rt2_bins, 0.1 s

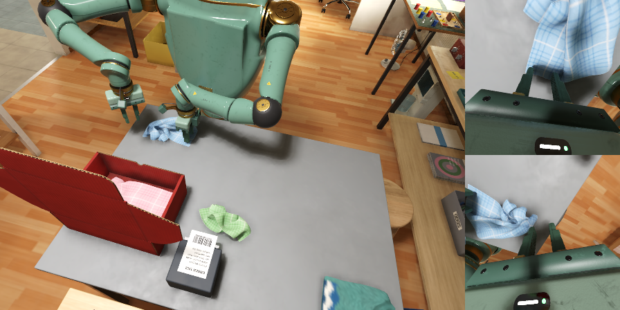R 399 -181 114, 1 -1 -100, 74 -68 1, 27. L 323 2 26, 1 0 -100, -99 -12 -1, 36. Base. Camera 920 361 784, -59 -17 -79, -35 93 6

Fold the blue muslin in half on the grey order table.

0 128 128 128 128 128 128 194 129 128 125 128 128 128 172 128 128 128
